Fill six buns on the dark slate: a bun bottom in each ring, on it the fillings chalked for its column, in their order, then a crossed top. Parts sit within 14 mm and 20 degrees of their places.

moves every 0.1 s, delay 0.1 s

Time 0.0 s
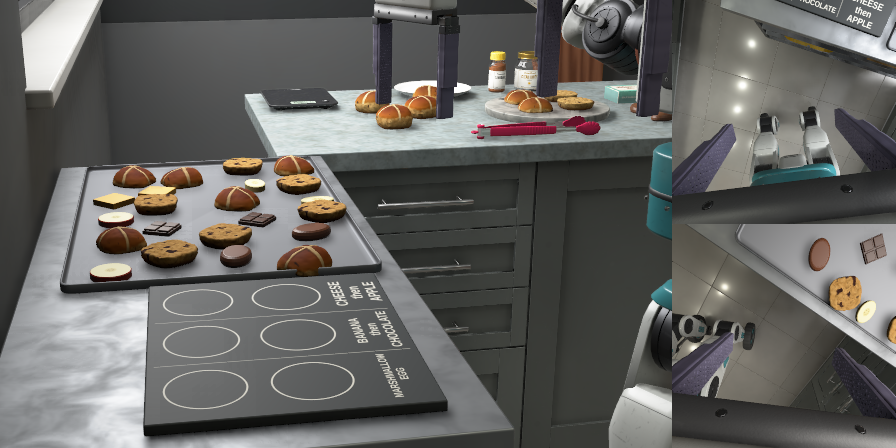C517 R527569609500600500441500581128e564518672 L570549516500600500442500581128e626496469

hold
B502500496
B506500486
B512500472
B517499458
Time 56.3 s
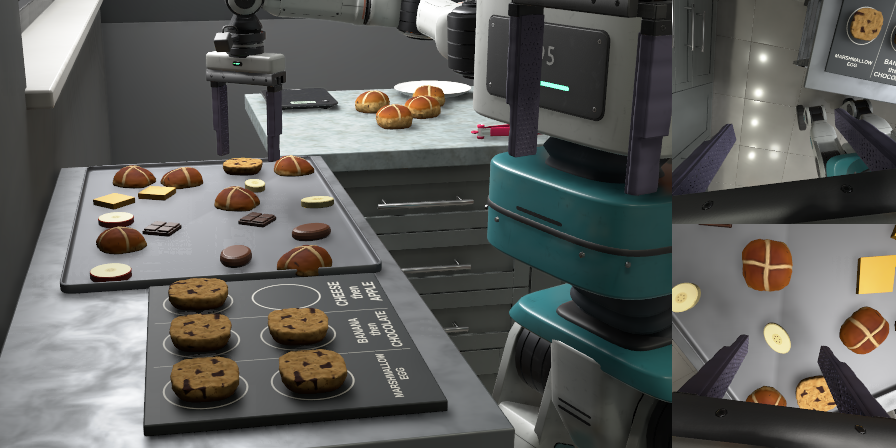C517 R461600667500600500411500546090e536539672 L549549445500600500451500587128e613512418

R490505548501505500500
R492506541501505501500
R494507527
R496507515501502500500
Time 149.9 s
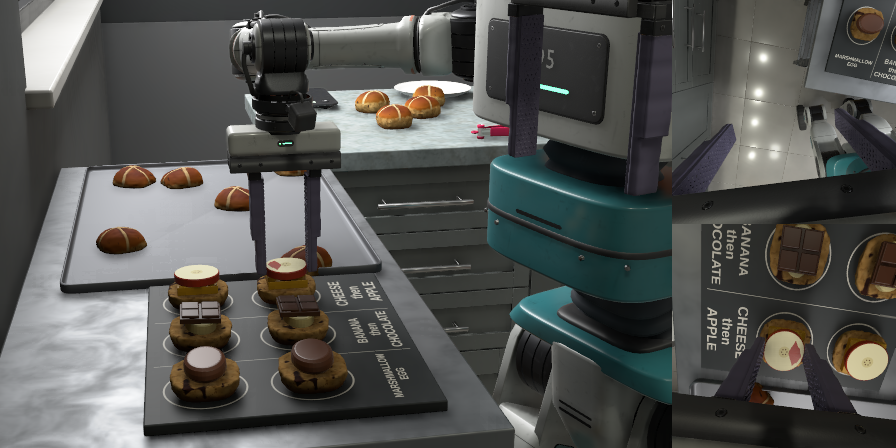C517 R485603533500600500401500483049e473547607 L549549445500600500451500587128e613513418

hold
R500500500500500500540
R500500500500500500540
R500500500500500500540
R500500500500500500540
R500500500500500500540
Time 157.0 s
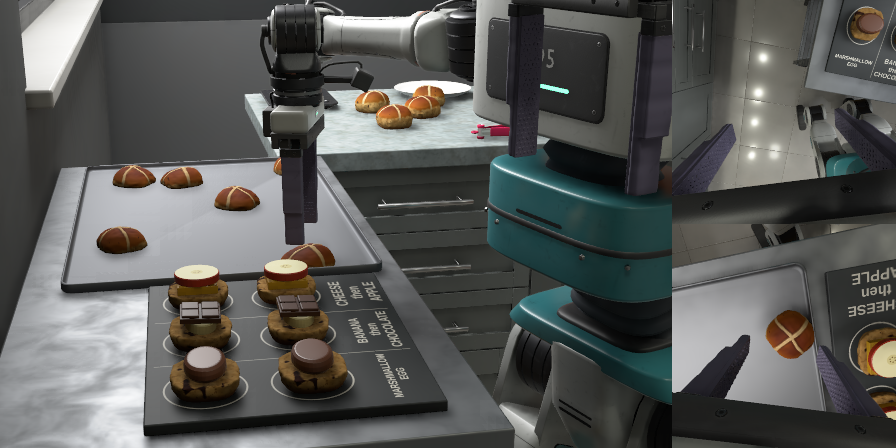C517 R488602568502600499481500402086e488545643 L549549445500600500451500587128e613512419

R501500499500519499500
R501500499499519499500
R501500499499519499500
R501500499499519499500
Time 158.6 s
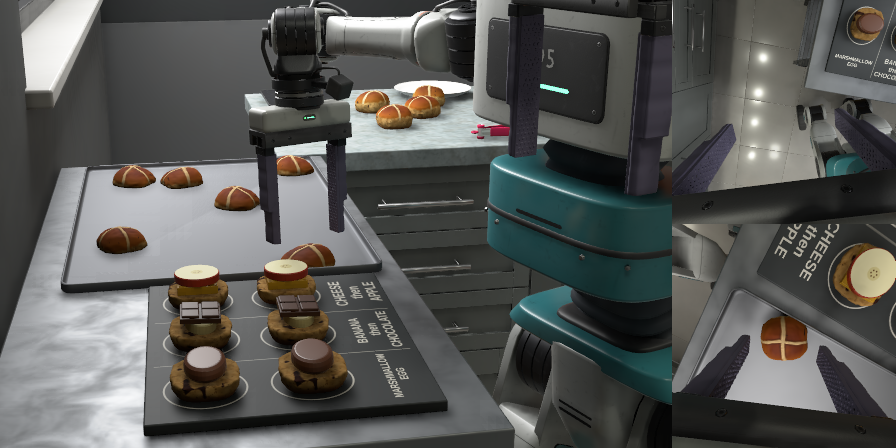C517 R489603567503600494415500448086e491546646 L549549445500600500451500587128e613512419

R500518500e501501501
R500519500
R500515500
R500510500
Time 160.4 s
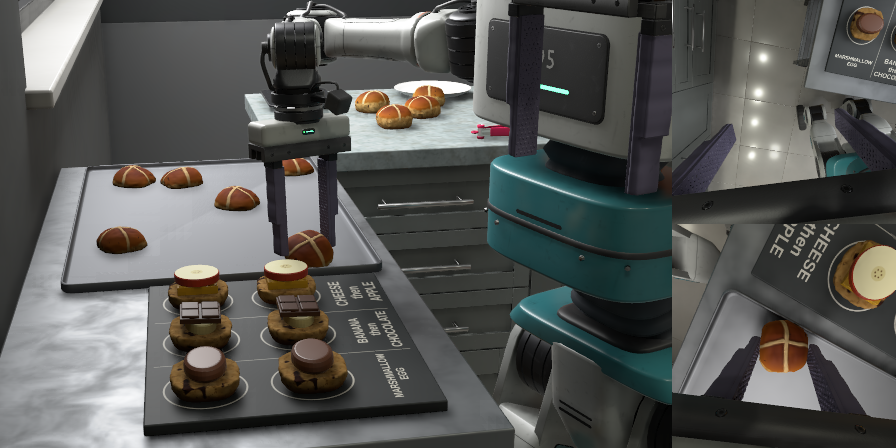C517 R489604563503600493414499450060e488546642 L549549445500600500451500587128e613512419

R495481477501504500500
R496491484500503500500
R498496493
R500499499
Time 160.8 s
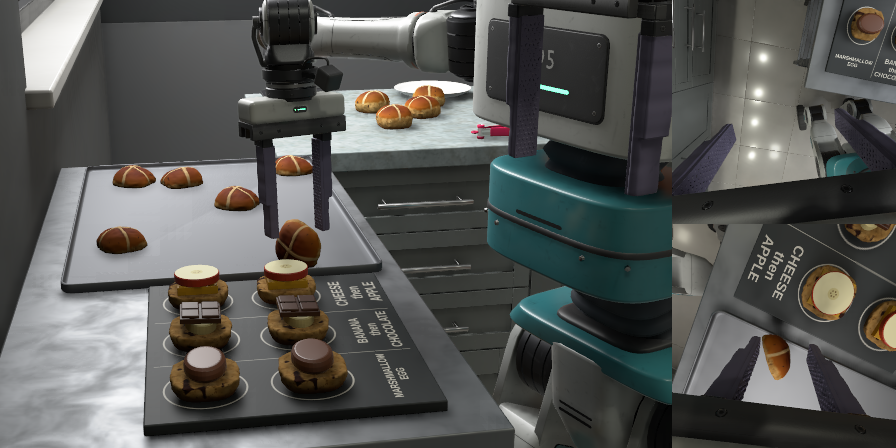C517 R487598556503600494411500454060e483545635 L549549445500600500451500587128e613512419

hold
hold
hold
hold
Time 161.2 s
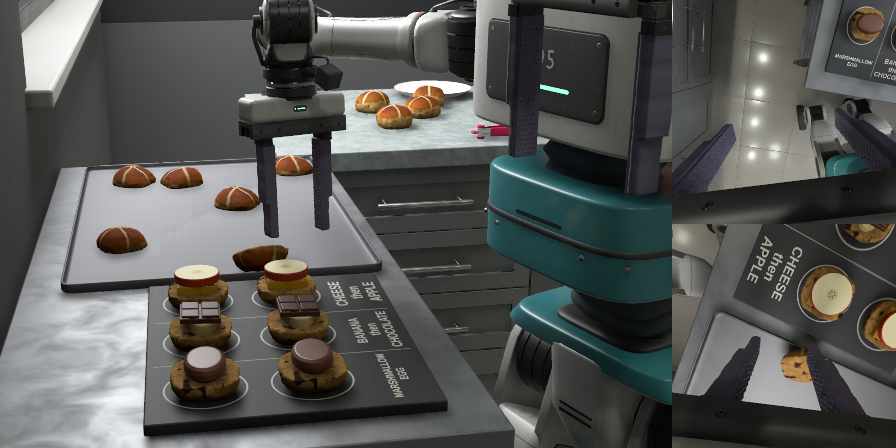C517 R487598556503600493411499454060e483545634 L549549445500600500451500587128e613512419

hold
hold
hold
hold
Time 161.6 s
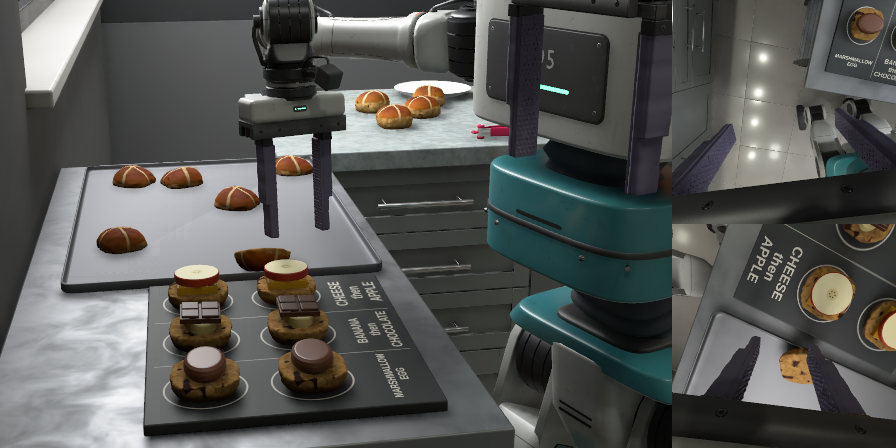C517 R487598556503600493411499454060e483545634 L549549445500600500451500587128e613512419

R497500500502502500532
R494500500504505501500
R490500500507508503500
R487500500509510504500
R486500501511511504500
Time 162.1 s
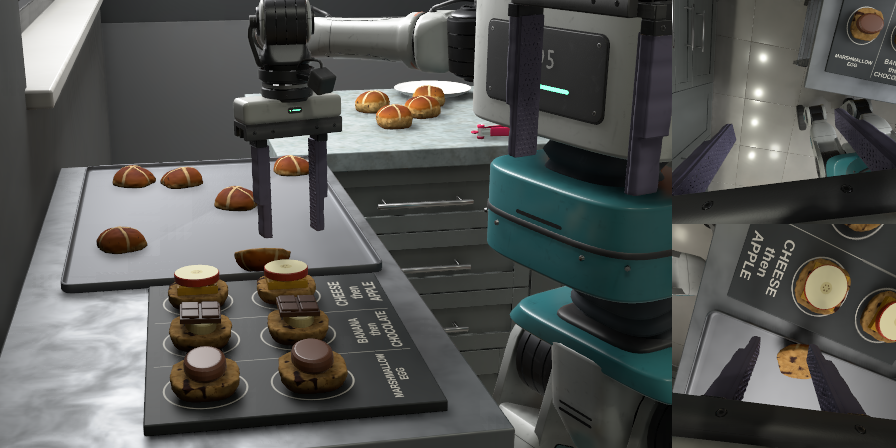C517 R484598556500600501408500462079e479544628 L549549445500600500451500587128e613512419

R486500501512511505500e489489473 Le499500500
R487500502514509505500e490483471 Le499500500
R488500503515508504500e491483469
R491502503516506504500e492485468
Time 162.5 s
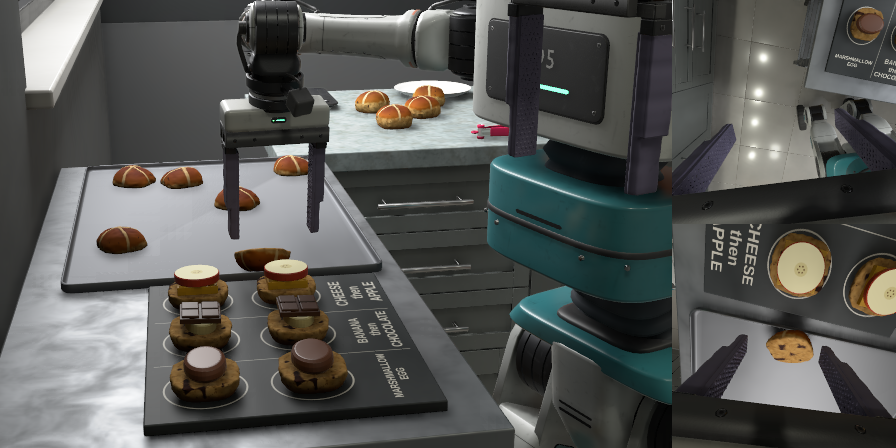C517 R478598557495598521403500476092e475539616 L549549445500600500451500587128e613512419

R494504504517504504500e494484465
R497507505517502504500e496486464
R498510505517501504500e497490465
R499512505517500503500e498494464
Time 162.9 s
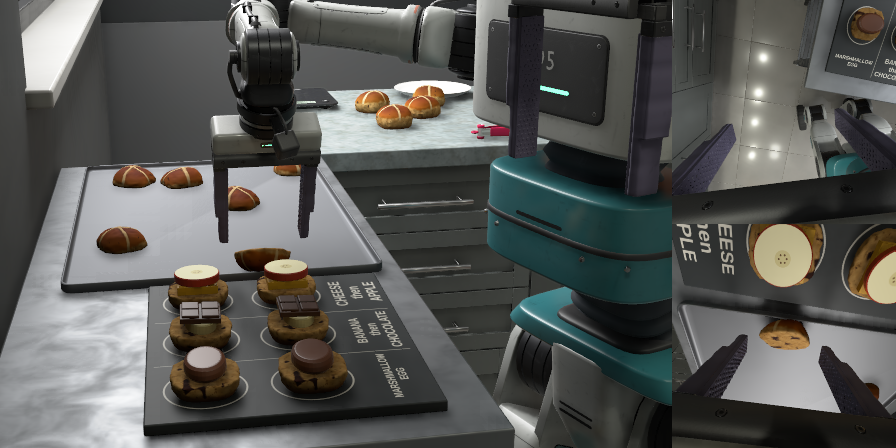C517 R476600559492590542402500482092e473534605 L549550445500600500451500587128e613513419

R499515505517500503500e500495464
R499515504514500503500e502496467
R499513503509500502500e503494476
R500511503504500501500e502495488
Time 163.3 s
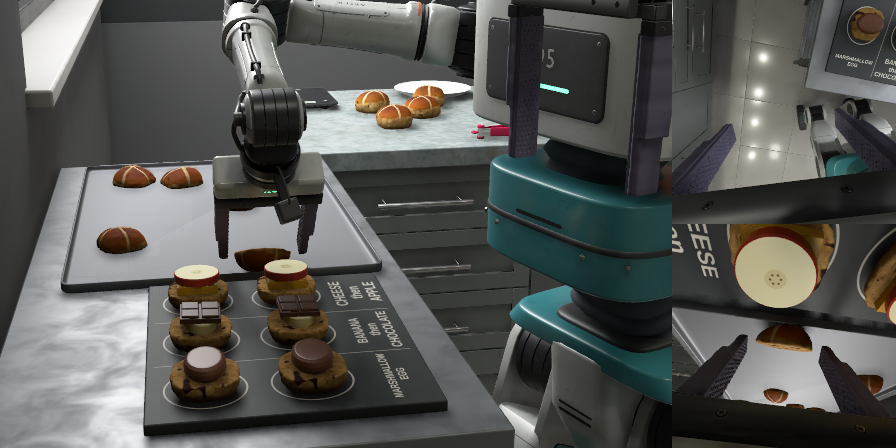C517 R475607561488576564402500482092e473531587 L549549445500600500451500587128e613512419

R500509503e501497496
hold
hold
hold
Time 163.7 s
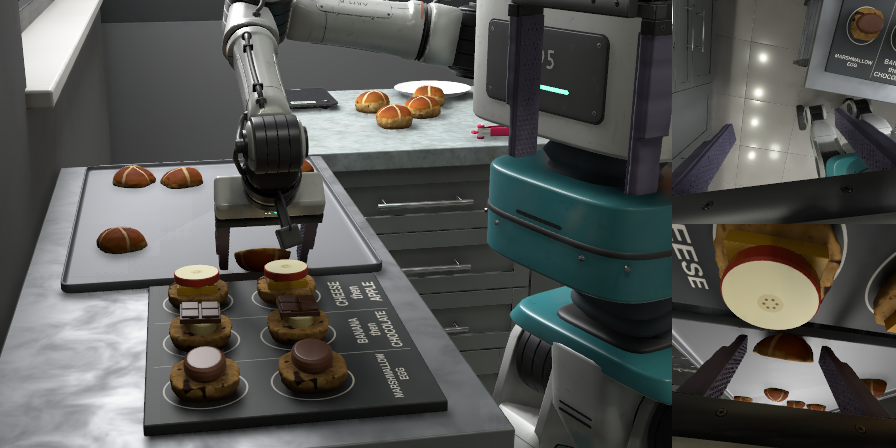C517 R475610562488574566402500482092e473530586 L549549445500600500451500587128e613512419

R500500500500500500470
hold
hold
hold
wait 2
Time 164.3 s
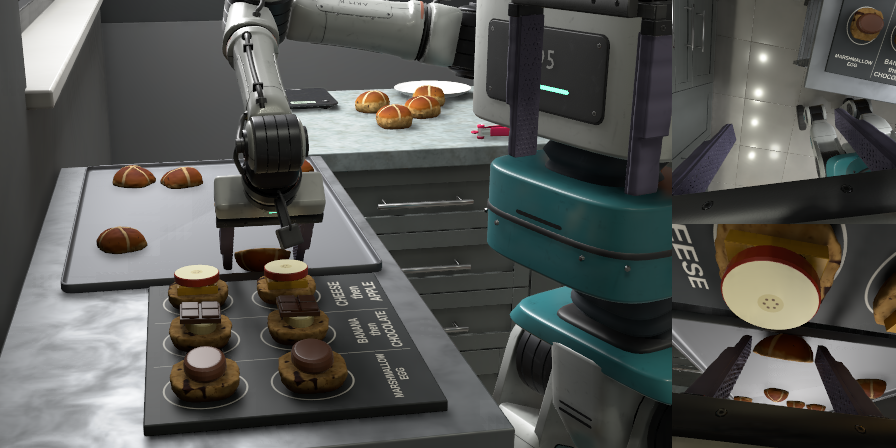C517 R475610562488574566402500482071e473530586 L549549445500600500451500587128e613512419

hold
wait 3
R500498500
R500494500499500500500e501492501
R500493500497499499500e502486505
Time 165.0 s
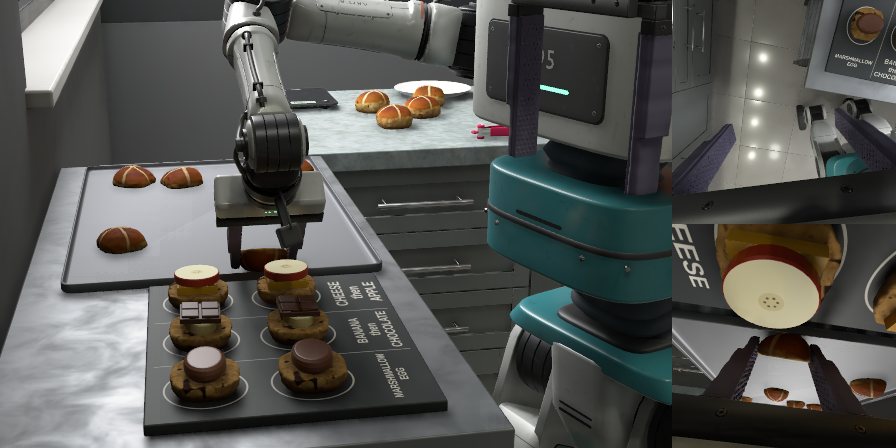C517 R475609562488574566402500482062e474530586 L549549445500600500451500587128e613512419

R499496501494498499500e502485511
R500498502491498498500e501488520
R499497502488497497500
R499497503486497497500
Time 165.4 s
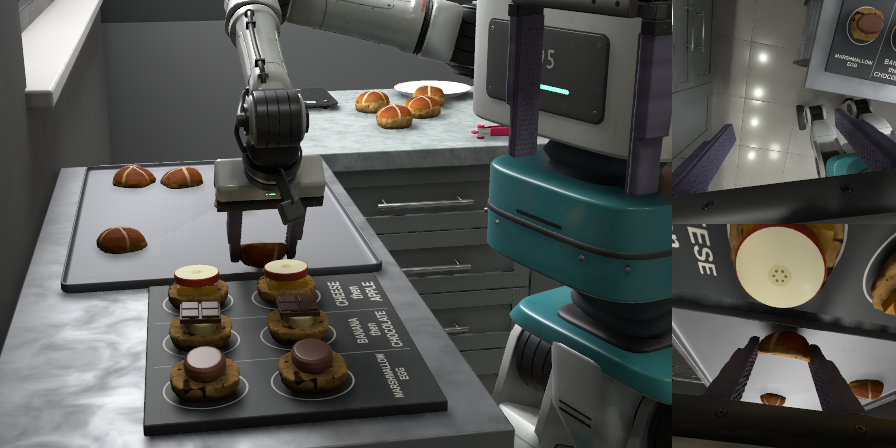C517 R475607562488581557402500479062e474524591 L549549445500600500451500587128e613512419

R499497503484496496500
R499498503483496495500
R499498503483496495500
R499498503483496495500
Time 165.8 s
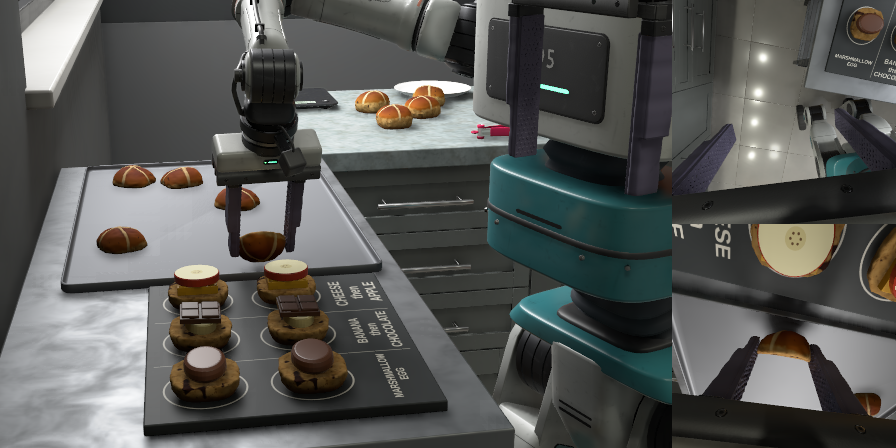C517 R474606563491593535404500474062e476523609 L549549445500600500451500587128e613512419

R499497503483496495500
R499497503483496495500
R500498503483495494500
R500499503483495494500
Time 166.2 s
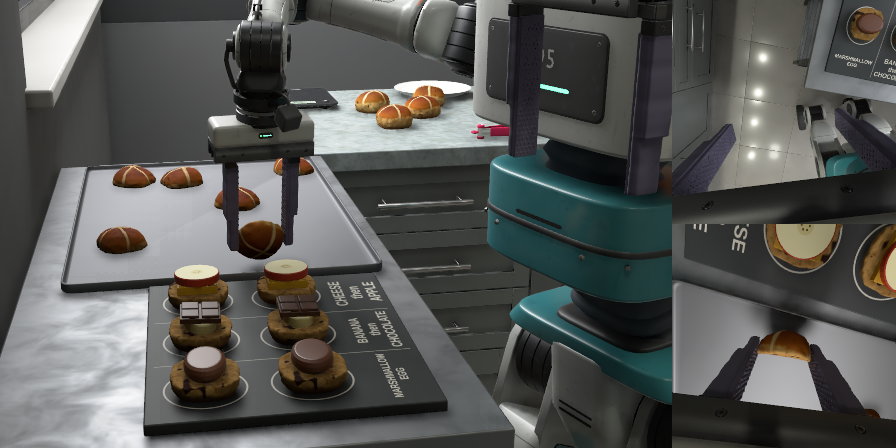C517 R474605565496599509405500467062e482528630 L549549445500600500451500587128e613512419

R500499503484496494500
R499499503484496493500
R499499503483496493500
R499499504483496493500
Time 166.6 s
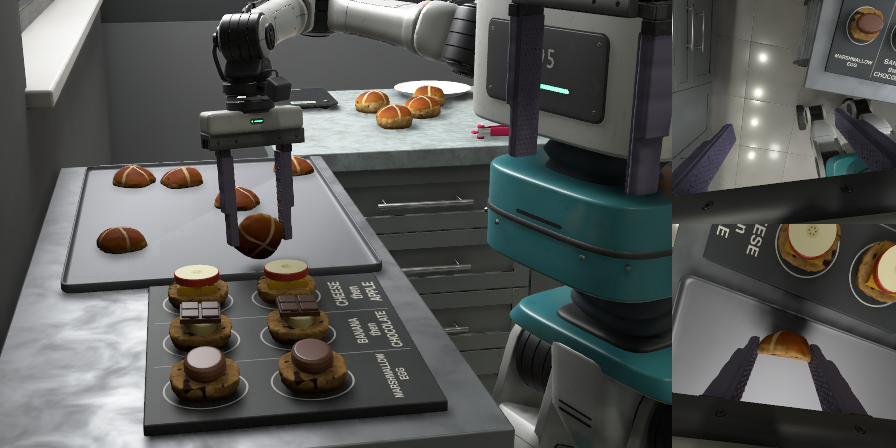C517 R474605566507599484408500461062e492534646 L549549445500600500451500587128e613512419

R500500504484496492500
R500500503484495492500
R499500503484495492500
R499500504484496492500
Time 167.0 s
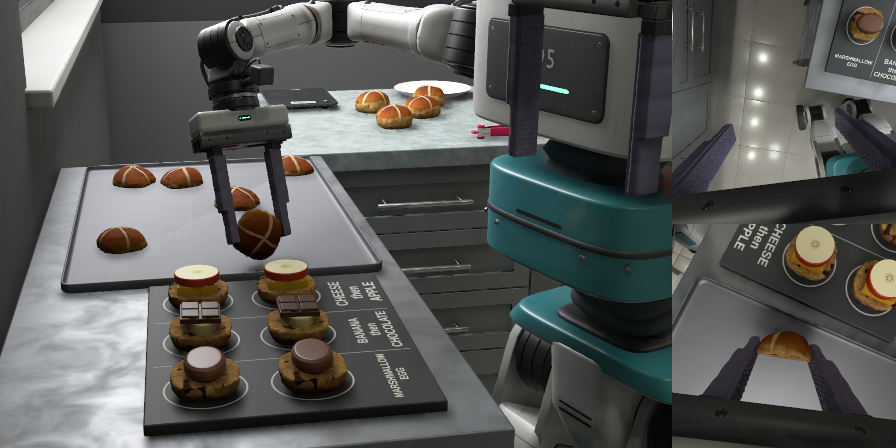C517 R474605568521589459411500454062e502541657 L549549445500600500451500587128e613512419

R500501504484496492500
R500501503485496491500
R499501504485495491500
R500502504485495491500
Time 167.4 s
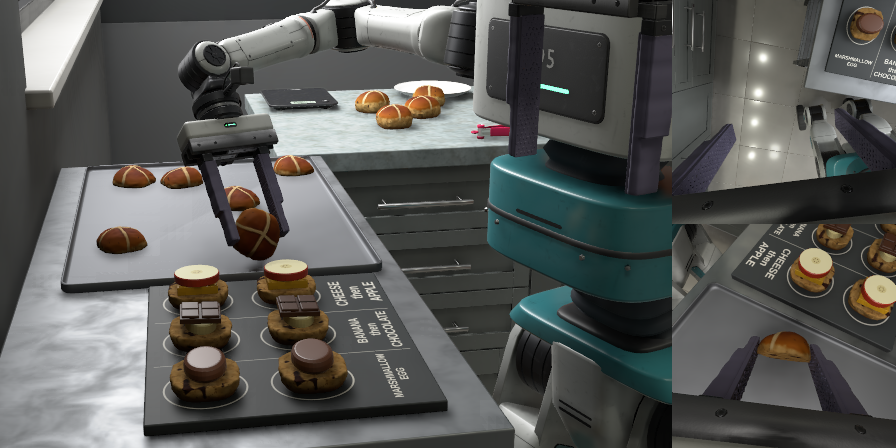C517 R473605570535573442414500449062e505542659 L549549445500600500451500587128e613512419

R500502504485496491500
R500501504486496491500
R499501503488496492500
R499501502491497494500
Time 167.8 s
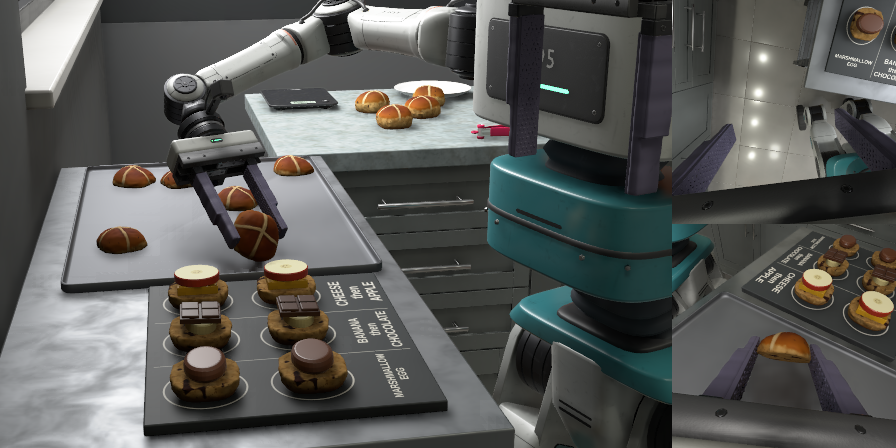C517 R473605571548554431418500443062e501543656 L549549445500600500451500587128e613512419

R500500501494499496500
hold
R501500500
R500501500500499500500
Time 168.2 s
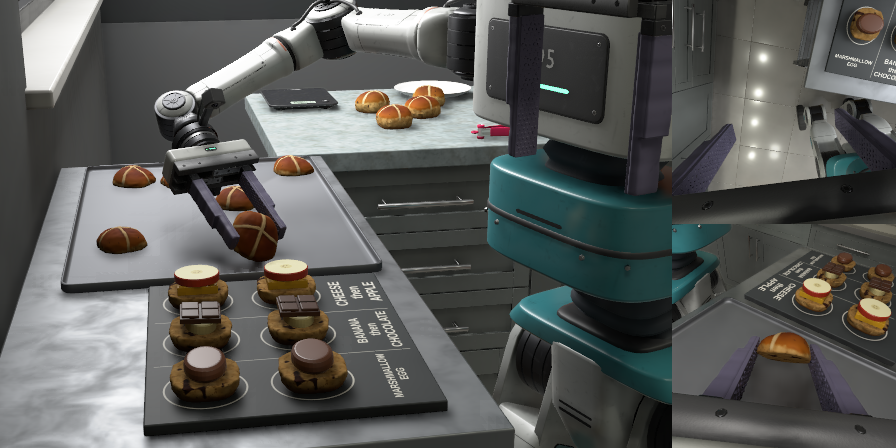C517 R473605572550548428418500443062e499544655 L549549445500600500451500587128e613512419

hold
R500500500500500500500
hold
R500500501
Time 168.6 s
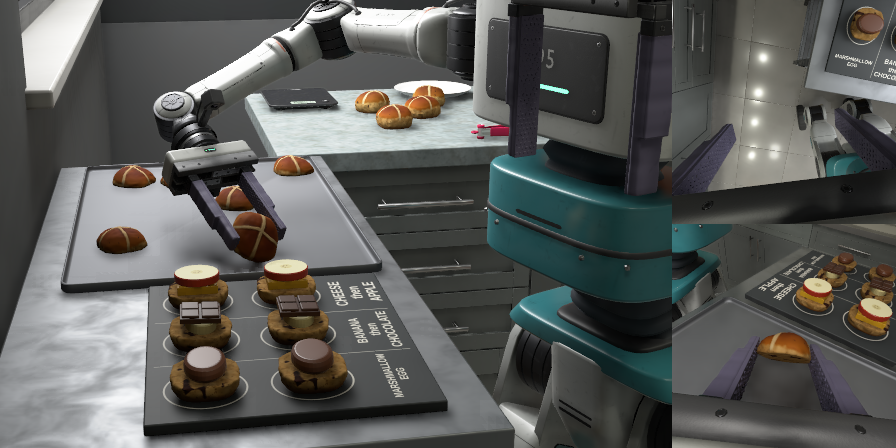C517 R473606572551548429418500442062e499544654 L549549445500600500451500587128e613512419

R498502502
R497504505
R496506507
R495508507
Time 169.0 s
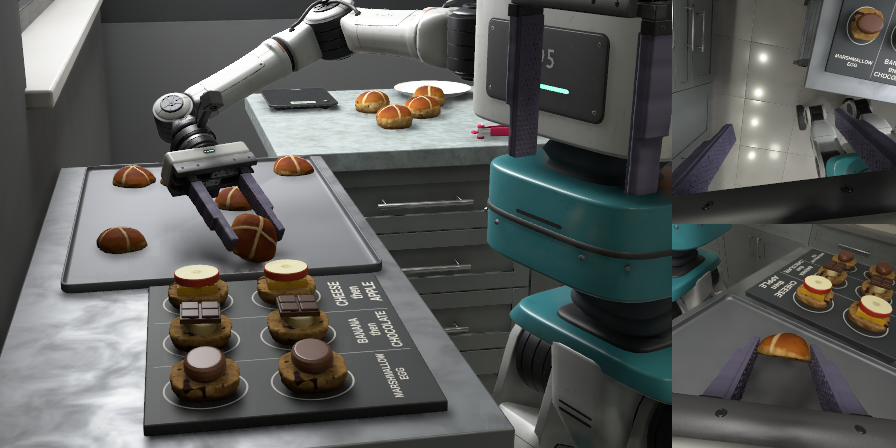C517 R472607573551548429418500442062e499544654 L549549445500600500451500587128e613512419

R496508505
R498506503
R499503502
R499502501
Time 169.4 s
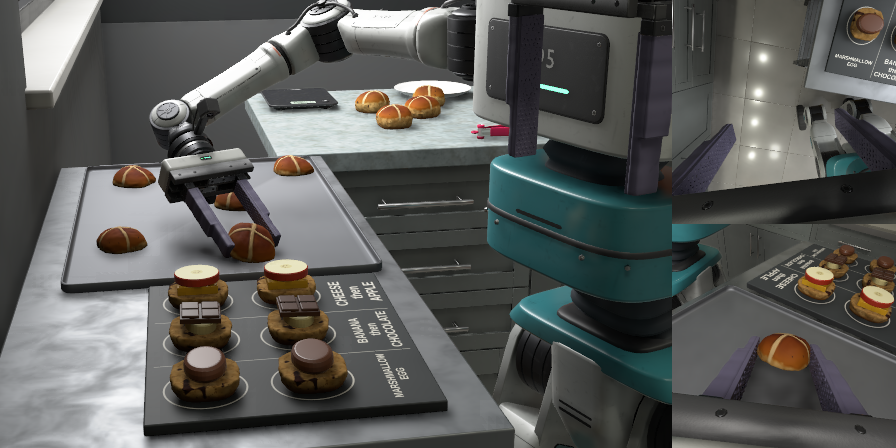C517 R471610575551548429418500442062e498545653 L549549445500600500451500587128e613512419

hold
hold
hold
R500500500500500500526
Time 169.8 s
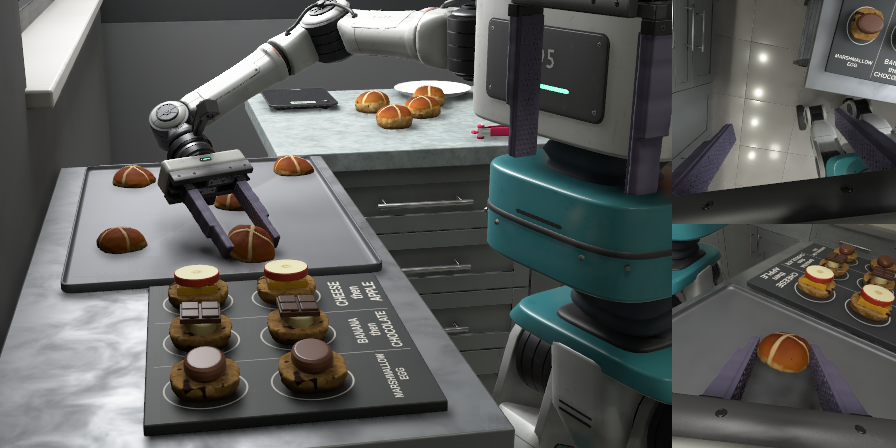C517 R471610575551548429418500442062e498545653 L549549445500600500451500587128e613512419

hold
hold
hold
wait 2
R500500500501500501500
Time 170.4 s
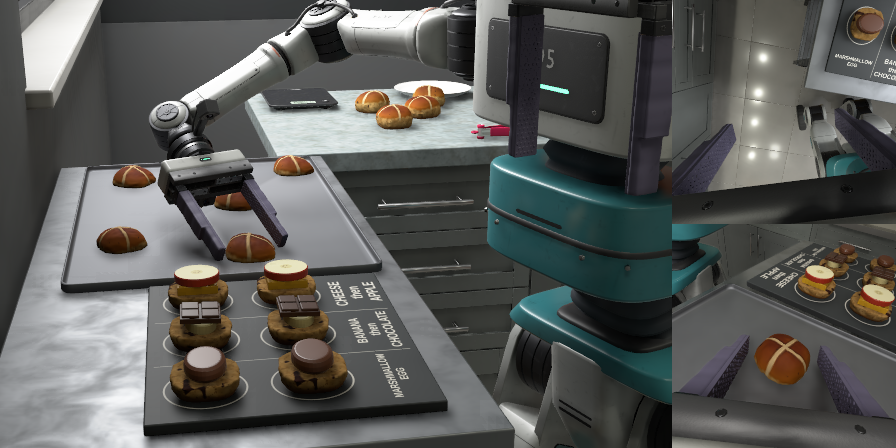C517 R471610575551548429418500442088e498545653 L549549445500600500451500587128e613512419

R500499500503502502500
R499499500506503504500
R500500501509504506500
R500500501512506508500
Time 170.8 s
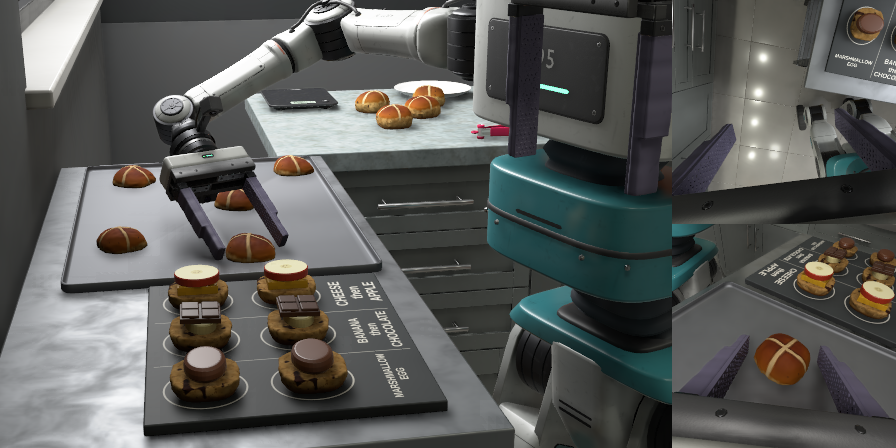C517 R471610575546555431417500445088e501544656 L549549445500600500451500587128e613512419

R499500502514507508500
R498500501515507508500
R498500501515507508500
R499500501515507508500
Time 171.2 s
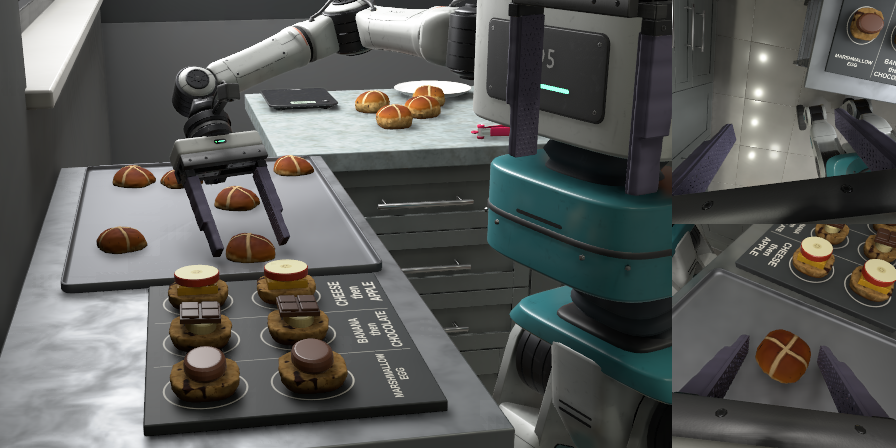C517 R470610576532574440412500453088e508543661 L549549445500600500451500587128e613512419

R500500502515507507500
R499500502516507507500
R499500501516507506500
R499500501516507506500
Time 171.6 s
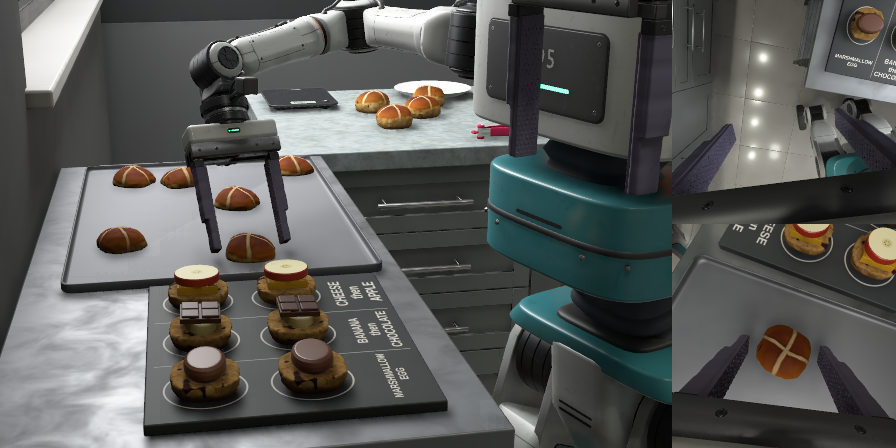C517 R470610577519587454408500462088e509543661 L549549445500600500451500587128e613512419

R499501501516507505500
R499500501516507505500
R499500501517507505500e480491485 Le501500500
R500500501516507504500
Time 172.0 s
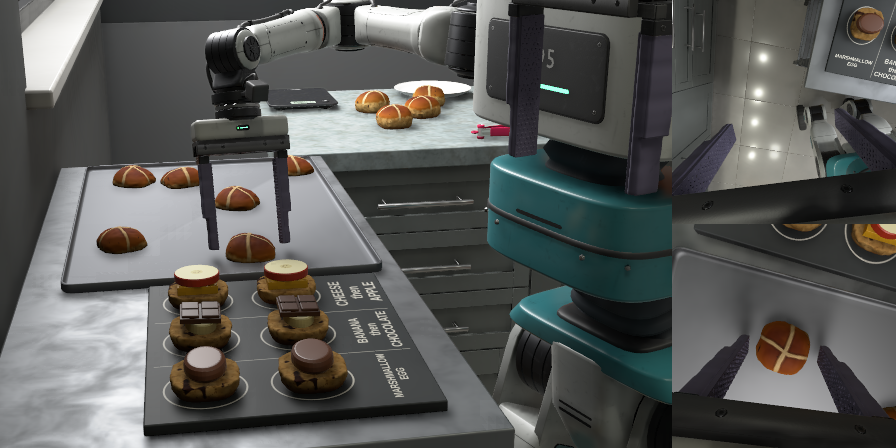C517 R470610577506597478404500473088e501541656 L549549445500600500451500587128e613512419

R499500501514506503500
R500501502512505502500
R500500501508503501500
R500500500504501500500
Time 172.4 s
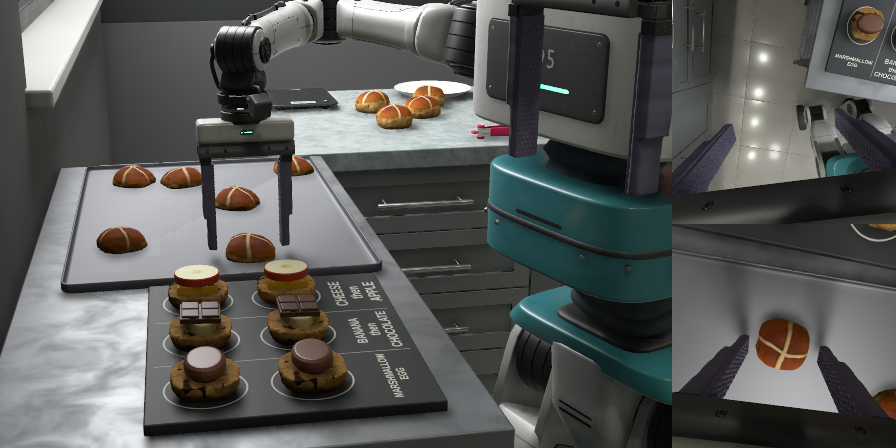C517 R469610577500600498402500481088e494537649 L549549445500600500451500587128e613512419

hold
R501500501500500500500
hold
R500500500
